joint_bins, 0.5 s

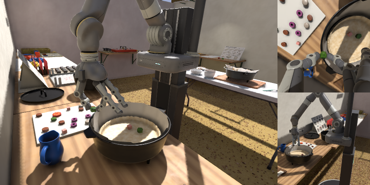R joints 6 34 19 114 -26 41 -110, 544 91 168, -1 2 -100, -53 85 2, 21, tips 0 -24 176, 30 118 163, 0 20 178, -30 118 163. Torso joints 836. Base. Camera 810 601 439, -66 -66 -35, -72 70 5

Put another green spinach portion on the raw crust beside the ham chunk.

97 116 124 161 137 100 191 28 128 128 128 128 128 128 128 128 128 128 128 128 128 128 128 128
